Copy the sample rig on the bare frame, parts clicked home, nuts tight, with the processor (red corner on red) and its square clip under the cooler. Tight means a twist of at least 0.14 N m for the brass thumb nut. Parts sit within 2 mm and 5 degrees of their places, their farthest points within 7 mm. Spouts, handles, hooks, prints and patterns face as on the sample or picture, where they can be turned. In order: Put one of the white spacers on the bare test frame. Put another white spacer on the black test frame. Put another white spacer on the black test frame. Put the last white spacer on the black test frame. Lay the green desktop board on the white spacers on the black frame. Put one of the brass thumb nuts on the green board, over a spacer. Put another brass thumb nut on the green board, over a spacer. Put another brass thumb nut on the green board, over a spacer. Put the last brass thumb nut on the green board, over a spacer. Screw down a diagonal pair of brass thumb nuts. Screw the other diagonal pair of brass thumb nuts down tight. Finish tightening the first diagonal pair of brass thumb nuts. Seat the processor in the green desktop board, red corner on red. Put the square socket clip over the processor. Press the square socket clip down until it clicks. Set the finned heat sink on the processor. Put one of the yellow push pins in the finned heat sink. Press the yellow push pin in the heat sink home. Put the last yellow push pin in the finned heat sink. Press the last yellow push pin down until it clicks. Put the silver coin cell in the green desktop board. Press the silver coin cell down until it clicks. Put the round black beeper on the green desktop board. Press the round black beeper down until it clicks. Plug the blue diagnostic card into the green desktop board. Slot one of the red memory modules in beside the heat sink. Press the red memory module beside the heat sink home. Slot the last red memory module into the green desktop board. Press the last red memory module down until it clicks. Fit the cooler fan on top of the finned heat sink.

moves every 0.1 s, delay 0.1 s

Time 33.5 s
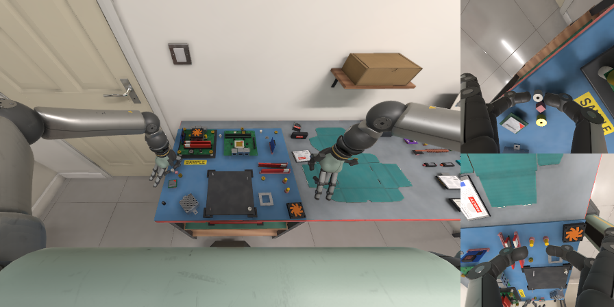C554 R584640325484599500500500400026t500477629i523602629m500521631r477602629e637542270 L426668348497600497570504571018t500519629i523401633m500484631r477398630e387552306 E500554

Lt500497500m500505500
Lt500496500m500505500
Lt500500499i500496497m500502498
Lt500498498i500498498m500504497r500502501
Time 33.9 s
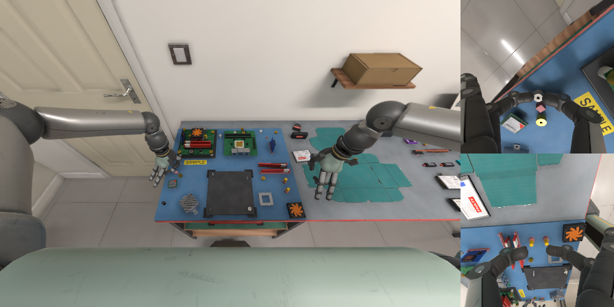C554 R584640325484599500500500400026t500477629i523602629m500521631r477602629e637542270 L426668348497600497570504571011t500517629i523401633m500488631r477398630e387552306 E500554

Lt500497497i500502502m500507495r500506505
Li500506505r500506505
L500496499t500495498i500506505m500507497r500506505
L500491499i500506505r500506505
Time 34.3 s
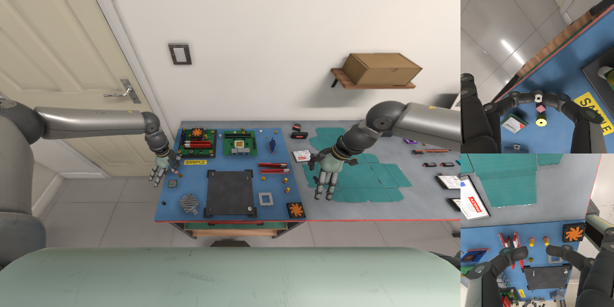C554 R584640325484599500500500400026t500477629i523602629m500521631r477602629e637542270 L426668348497600497570504571010t500516628i523402633m500489630r477402633e387552306 E500554

L500485499i500506505m500507497r500507505
L500480498m500508497r500507505
L502479497i500504503m500508496
L504480494t500495498i500503502r500504503
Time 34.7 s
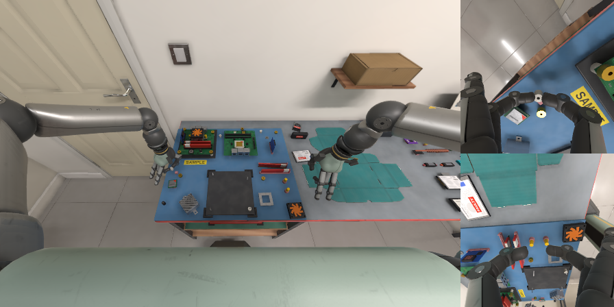C554 R584640325484599500500500400026t500477629i523602629m500521631r477602629e637542270 L426662348497600498570504571009t500516629i523409639m500489630r477409639e385549305 E500554

L511484488t500494497
L521489479i500501500m500509496r500501500
L532494470i500501500r500499499
L540497462i500502501
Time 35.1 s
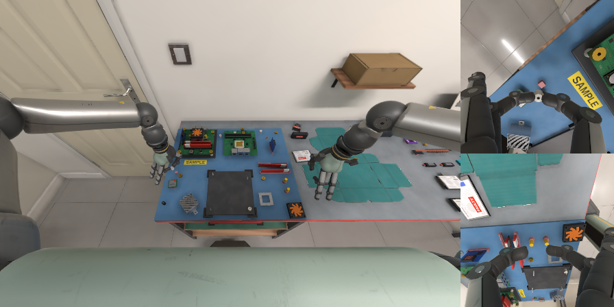C554 R584640325484599500500500400026t500477629i523602629m500521631r477602629e637542270 L431656343497600498570504571009t500516629i523412641m500489631r477413641e384546304 E500554

L544500457i500505503m500509495e520502514
L547500455e524503517
L548499454500500500500
L546499455
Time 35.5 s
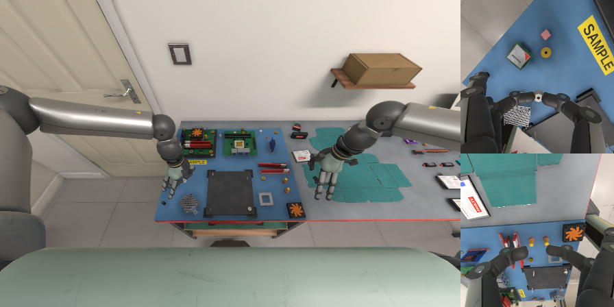C554 R584640325484599500500500400026t500477629i523602629m500521631r477602629e637542270 L450655325497600498570504571009t500516629i523416643m500489631r477416643e391547310 E500554

L544499457
L540499462
L533501467
L527503473
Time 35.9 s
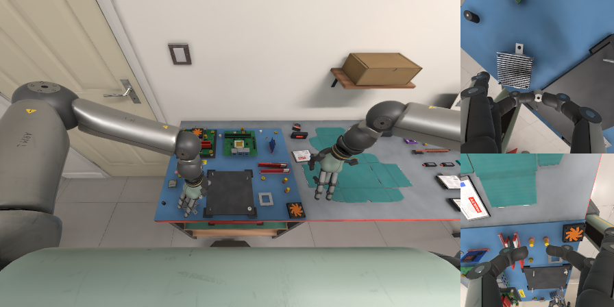C554 R583640325484599500500500400026t500477629i523602629m500521631r477602629e636542270 L469655307496600498570504571009t500516629i523417643m500489631r477416643e407551318 E500554

L517505482
L508507490
L501506497
hold
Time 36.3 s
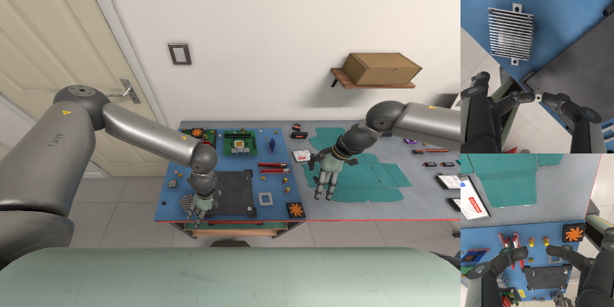C554 R583640325484599500500500400026t500477629i523602629m500521631r477602629e636542271 L477657299496600497570504571009t500516629i523417643m500489631r477416643e417555321 E500554

hold
hold
hold
hold
L499500499
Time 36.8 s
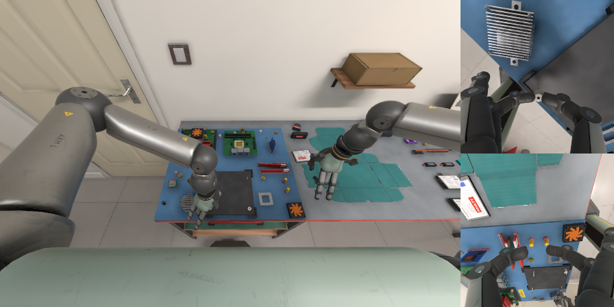C554 R583640325484599500500500400026t500477629i523602629m500521631r477602629e636542270 L478658299497600497570504571009t500516629i523417643m500489631r477416643e417555321 E500554

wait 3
L499500499500500499500
L498501499500500498500
L498504499e496501499
L498506499500501499500e499503499
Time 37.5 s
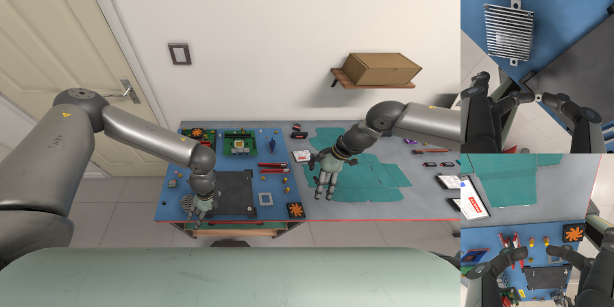C554 R583640325484599500500500400026t500477629i523602629m500521631r477602629e636542270 L477659298498600497570503571009t500516629i523417643m500489631r477416643e416556321 E500554

L499506500e500504499
L499505500e499502500
L499503499t500495498m500508496
Lt500497499m500505497r500495497
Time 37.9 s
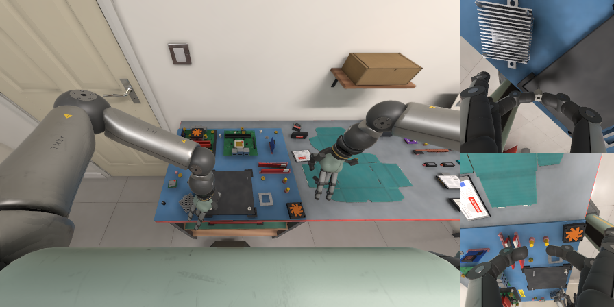C554 R583640325484599500500500400026t500477629i523602629m500521631r477602629e636542270 L477661299499600497571503570009t500516629i523417643m500490631r477416643e416556321 E500554

Li500498498r500493495
L500500499i500496497r500492495
Lr500493495
Lm500504498
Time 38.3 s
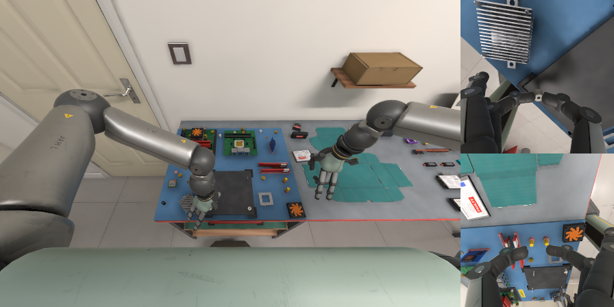C554 R583639325484599500500500400026t500477629i523602629m500521631r477602629e637542270 L477661299499600497571503570009t500516629i523415642m500490631r477412640e416557321 E500554

hold
hold
L499504499
L499508499i500499499r500496497
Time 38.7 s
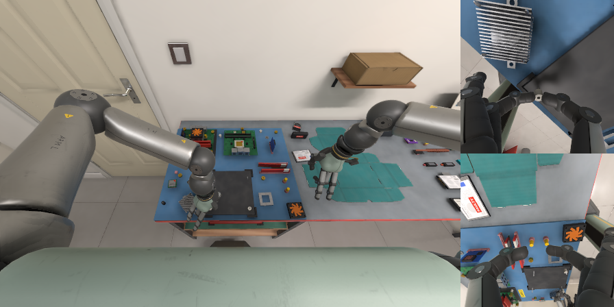C554 R583639325484599500500500400026t500477629i523602629m500521631r477602629e637542270 L477661299499600497571503570009t500516629i523413641m500490631r477410639e416557321 E500554

L499509498
L500508498
L500505499
L499503499m500505498
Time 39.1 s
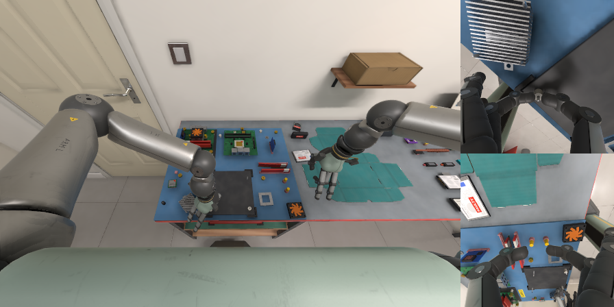C554 R583639325484599500500500400026t500477629i523602629m500521631r477602629e637542270 L477665299499600497571503570008t500515629i523413640m500489630r477409638e416559320 E500554

Lt500497499i500501501m500506498r500498498
Lt500496499i500503502m500507498r500499499
Lt500495498i500505503m500508497r500501500
L499501499i500506503m500509496
Li500506503r500499499
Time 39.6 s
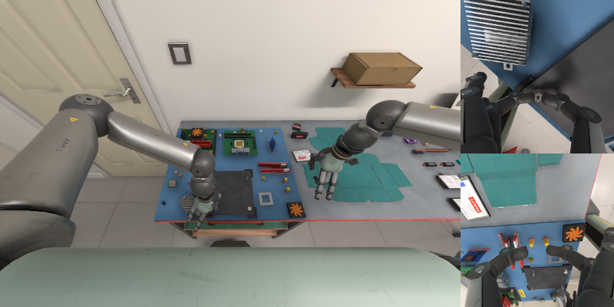C554 R583640325484599500500500400026t500477629i523602629m500521631r477602629e636542271 L477665299499600497571503570008t500515628i523415641m500489630r477411640e416559321 E500554

L499501499i500505503
Lr500497498
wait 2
Lt500497499m500505498r500498499
Lt500500499i500499500m500501500r500501500
Lt500501500m500499500r500501500
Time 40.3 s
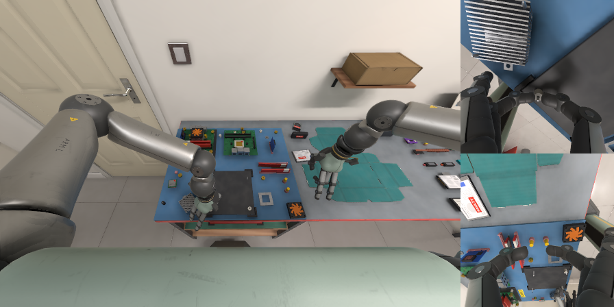C554 R583639325484599500500500400026t500477629i523602629m500521631r477602629e636542270 L477665299499600497571503570008t500515629i523421645m500489630r477414642e416559321 E500554

Lr500501500
Lt500502500m500498500r500499500
Li500499499m500497500r500498499
Lt500506501i500496498m500493501r500496498
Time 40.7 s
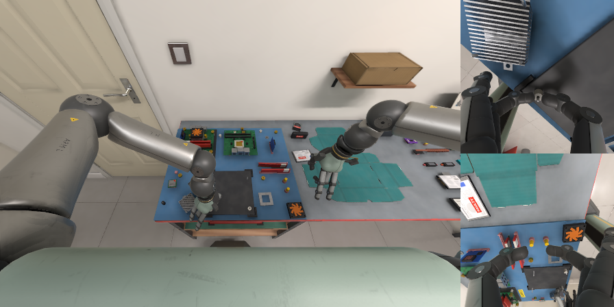C554 R583639325484599500500500400026t500477629i523602629m500521631r477602629e636542270 L477665299499600497571503570010t500516628i523420645m500489630r477415642e416559320 E500554

Lt500506501i500489494m500493501r500490493
Lt500504501i500487492r500490493
L499499499i500489493r500494495
Li500489491r500491492
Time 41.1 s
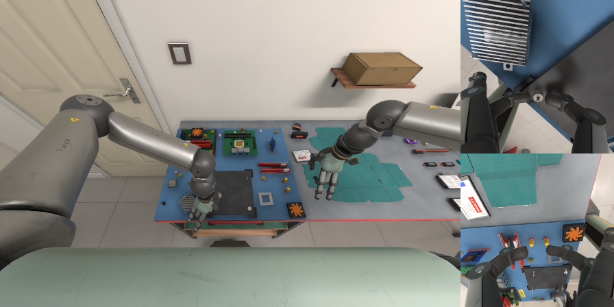C554 R583639325484599500500500400026t500477629i523602629m500521631r477602629e636542270 L477665299499600497571503570022t500521629i523410640m500482631r477408638e416560320 E500554

Li500488490r500491493
L499497499i500491492
L499493499i500493494
L499489500i500497498
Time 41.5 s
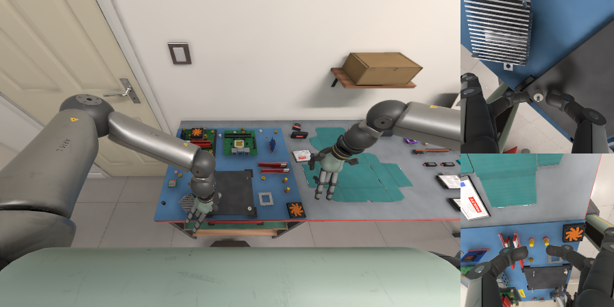C554 R583639325484599500500500400026t500477629i523602629m500521631r477602629e636542270 L477665299499600497571503570023t500522629i523402633m500481631r477402633e416559320 E500554

L499486499i500497497r500496497
L500477499i500498498
L500464499
L499456500e498458500
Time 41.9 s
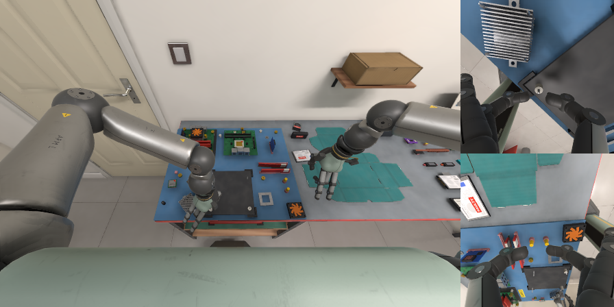C554 R583639325484599500500500400026t500477629i523602629m500521631r477602629e637542270 L477658299499600497571503570023t500522629i523399631m500481631r477398630e416555321 E500554

L499454499500499500500i500499499e499450498
L499465499e499464496
L499482499500500500500
hold
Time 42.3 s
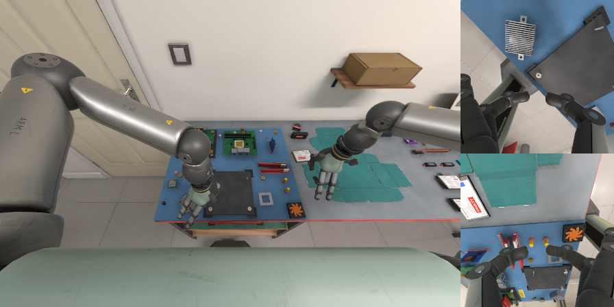C554 R583640325484599500500500400026t500477629i523602629m500521631r477602629e636542271 L477640299499600497570503571023t500522629i523398629m500481631r477397629e415537320 E500554

hold
hold
hold
B500500501
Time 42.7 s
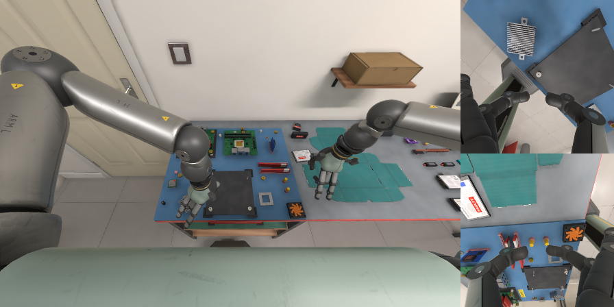C554 R583639325484599500500500400026t500477629i523602629m500521631r477602629e637542270 L477639299499600497571503571023t500522629i523398629m500481631r477397629e415536319 E500554

B500500507
B500500518
B500500532
L498500499 B500500544
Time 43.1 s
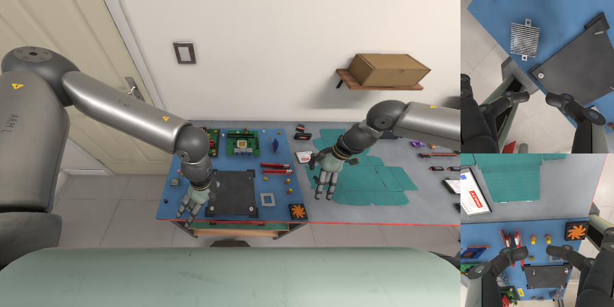C554 R583639325484599500500500400026t500477629i523602629m500521631r477602629e637542269 L477639299499600497571503571023t500522629i523398629m500481631r477397629e416536321 E500554

B500500554
B500500563
B500500570
B500500576
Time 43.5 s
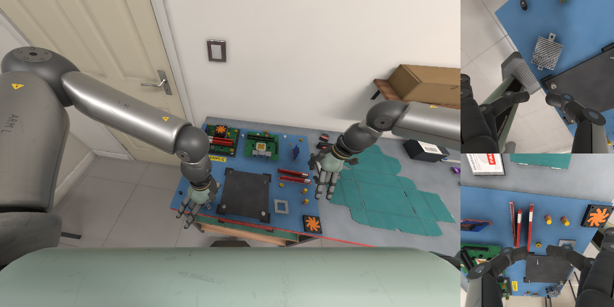C554 R583639325484599500500500400026t500477629i523602629m500521631r477602629e638542266 L477639299499600497571503571023t500522629i523398629m500481631r477397629e417536322 E500554

B500500575
B500500576
B500500573
B500500567
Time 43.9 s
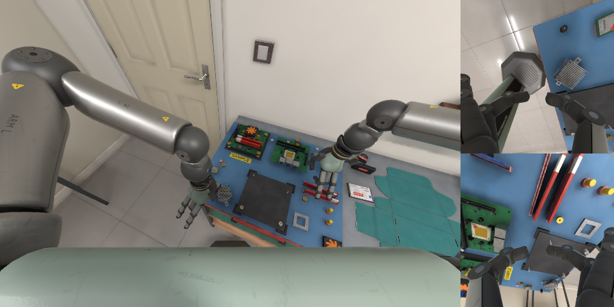C554 R583639325484599500500500400026t500477629i523602629m500521631r477602629e638542266 L477639299499600497571503571023t500522629i523398629m500481631r477397629e418536322 E500554

B500500558
B500500547
B500500537
B500500525
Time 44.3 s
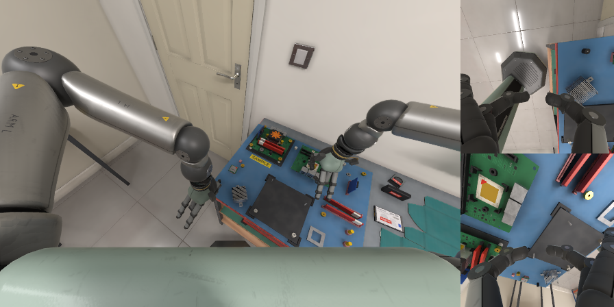C554 R584639325484599500500500400026t500477629i523602629m500521631r477602629e637542268 L477639299499600497571503571023t500522629i523398629m500481631r477397629e417536321 E500554

B500500511
hold
hold
R505500501500501500500m500501500 B500500500
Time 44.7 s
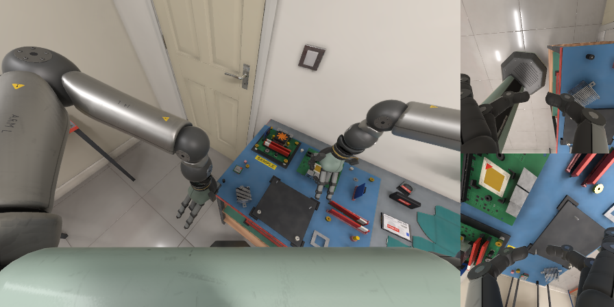C554 R584639325484599500500500400026t500477629i523602629m500521631r477602629e637542270 L477639299499600497571503571023t500522629i523398629m500481631r477397629e415536320 E500554

R511500503500503499500
R522502506499507498500
R534503510499510497500
R545505513499512497500
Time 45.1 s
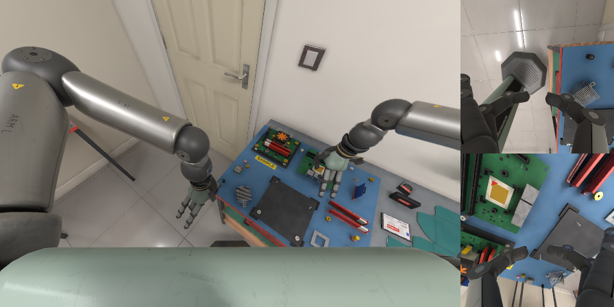C554 R591640327486599500493499400027t500477629i523602629m500522631r477602629e637542269 L477639299499600497571503571023t500522629i523398629m500481631r477397629e415536320 E500554

R554506517499515496500
R559506518498516496500e497499506
R559506518498516496500
R558506519498516495500
